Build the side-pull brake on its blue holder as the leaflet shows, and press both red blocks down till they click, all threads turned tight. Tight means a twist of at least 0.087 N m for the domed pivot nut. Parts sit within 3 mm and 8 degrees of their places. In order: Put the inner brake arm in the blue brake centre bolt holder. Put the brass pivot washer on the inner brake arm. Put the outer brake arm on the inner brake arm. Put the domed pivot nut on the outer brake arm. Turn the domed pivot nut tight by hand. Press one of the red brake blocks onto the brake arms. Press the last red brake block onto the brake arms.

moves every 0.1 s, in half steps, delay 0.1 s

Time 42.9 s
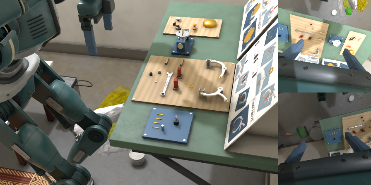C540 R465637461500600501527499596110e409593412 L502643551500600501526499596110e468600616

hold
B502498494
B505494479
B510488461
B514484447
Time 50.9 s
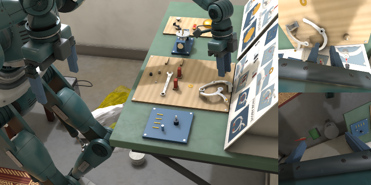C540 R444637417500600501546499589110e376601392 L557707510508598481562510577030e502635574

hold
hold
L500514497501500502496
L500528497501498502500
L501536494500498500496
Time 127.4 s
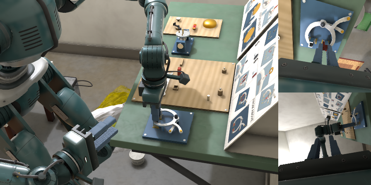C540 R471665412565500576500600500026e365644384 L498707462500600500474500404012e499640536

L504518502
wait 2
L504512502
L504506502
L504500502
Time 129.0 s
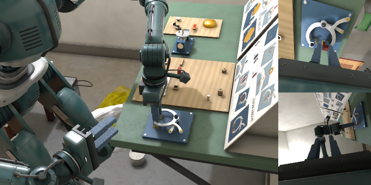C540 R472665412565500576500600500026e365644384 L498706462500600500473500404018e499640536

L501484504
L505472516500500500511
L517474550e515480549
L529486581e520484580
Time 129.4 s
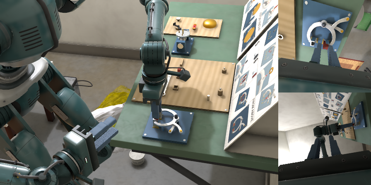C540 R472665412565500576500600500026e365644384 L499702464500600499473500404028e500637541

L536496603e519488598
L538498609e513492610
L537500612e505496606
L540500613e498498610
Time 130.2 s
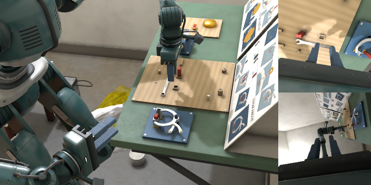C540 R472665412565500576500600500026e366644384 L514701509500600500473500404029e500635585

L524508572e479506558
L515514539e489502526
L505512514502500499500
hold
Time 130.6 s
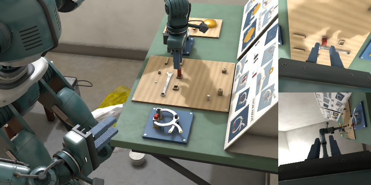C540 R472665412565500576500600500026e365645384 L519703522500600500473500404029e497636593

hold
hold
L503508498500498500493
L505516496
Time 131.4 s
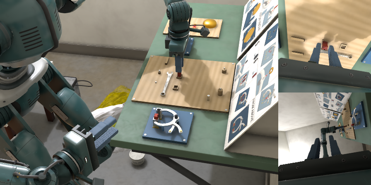C540 R472665412565500576500600500026e365645384 L520707521500600500474500403022e497638592

hold
L500500500500500500477
hold
hold
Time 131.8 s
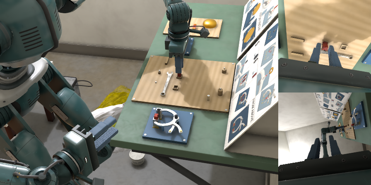C540 R472665412565500576500600500026e365645384 L520707522500600500474500403013e497638592

hold
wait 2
L500486500
L499470498
L497444492
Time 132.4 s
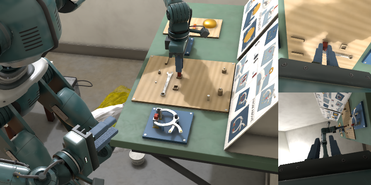C540 R472665412565500576500600500026e365645384 L520706522500600500474500403012e497637592

L492428479
L478442444
L467470410e525480421
L459490390e526488402
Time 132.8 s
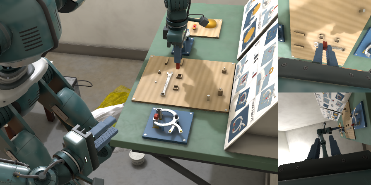C540 R472665412565500576500600500026e365644384 L516694514500600500474500403012e500632584

L456496385e520492394
L453502385498502501500e513500395
L455500384e505498391
L455500388
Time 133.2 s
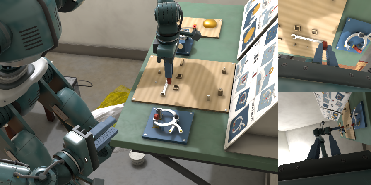C540 R472665412565500576500600500026e365644383 L508693490500600500473500404012e503631561

L460502397
L473512428
L487522462
L496518488
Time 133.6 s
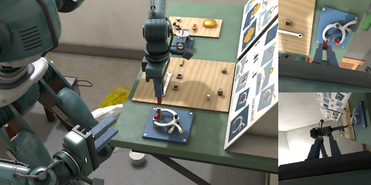C540 R472665412565500576500600500026e365644383 L500695471500600500473500404012e501633546

hold
L500500500
hold
L500500500
L499506498
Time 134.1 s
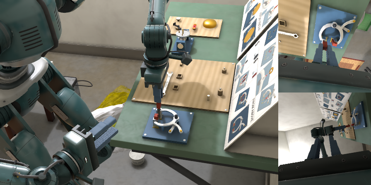C540 R472665412565500576500600500026e365644384 L500696470500600500473500404012e501634545

L499512498
L500512500
L501508502
L500508500
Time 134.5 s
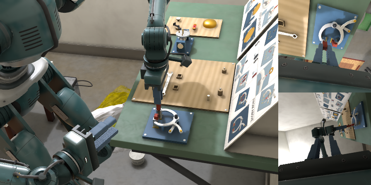C540 R472665412565500576500600500026e365644384 L500698470500600500473500404012e501635545

L500508500
L500508500
L500508500
L500508500
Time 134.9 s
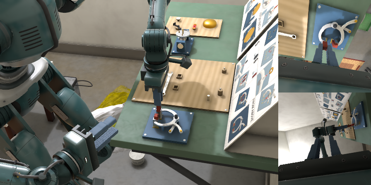C540 R472665412565500576500600500026e365644384 L500700470500600500473500404012e501636545

hold
hold
hold
L500512500
L500524500
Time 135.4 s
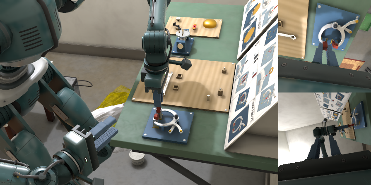C540 R472665412565500576500600500026e365644384 L500701470500600500473500404012e501637545

L500532500e500510497
L501530502e499508496
L501526502
L501524502
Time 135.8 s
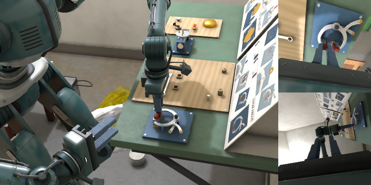C540 R472665412565500576500600500026e365644384 L500706470500600500473500404012e501638544

L501524502
hold
L501522502501500502500
hold
hold
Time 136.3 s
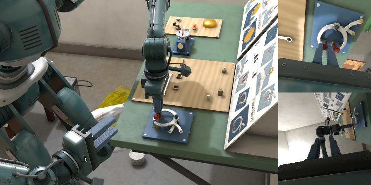C540 R471665412565500576500600500026e365644384 L500706470500600500473500404012e501638544

L502516503
L502508503
L502500503
L501494502
hold
L501494502
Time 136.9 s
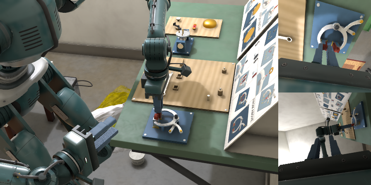C540 R472665412565500576500600500026e365644383 L500706470500600500473500404012e501638544

hold
hold
L501494502500500500510
L501494502500500500507
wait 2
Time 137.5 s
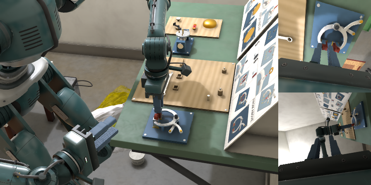C540 R472665412565500576500600500026e365644384 L500705470500600499473499404019e501638545

L500488500
L500466500
L501434502500500500540
L500400500500500500540e498448504
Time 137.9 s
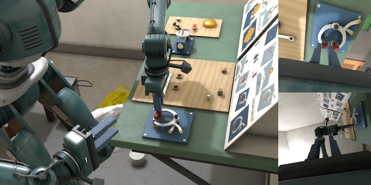C540 R472665412565500576500600500026e365644384 L500701470500600500473500404020e501635545

L500394500502500499540e495442504
L498416501502500499540e494456499
L500452500501500502540e496476498
L500478500501500502540
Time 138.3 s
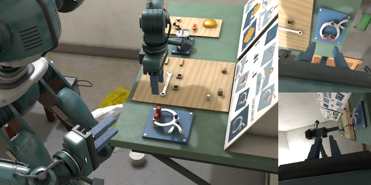C540 R472665412565500576500600500026e365644383 L500682470501600500473500404058e500626546

L500496500500500500540
L500502500500500500538
hold
L500500500
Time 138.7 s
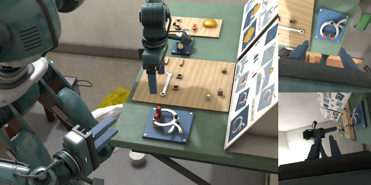C540 R472665412565500576500600500026e365644384 L500680470500600500473500404095e500625546

hold
hold
hold
hold
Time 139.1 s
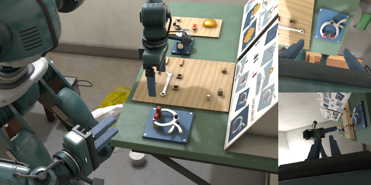C540 R472665412565500576500600500026e365644384 L500680470500600500473500404110e500625546

hold
hold
hold
hold
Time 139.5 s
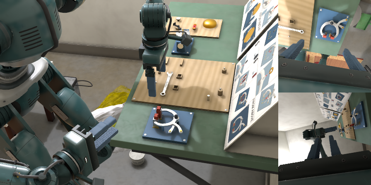C540 R472665412565500576500600500026e365644384 L500680470500600500473500404110e500625546

hold
hold
hold
hold
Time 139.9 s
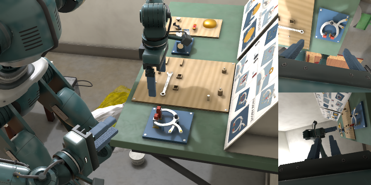C540 R472665412565500576500600500026e365644384 L500680470500600500473500404110e500625546

done
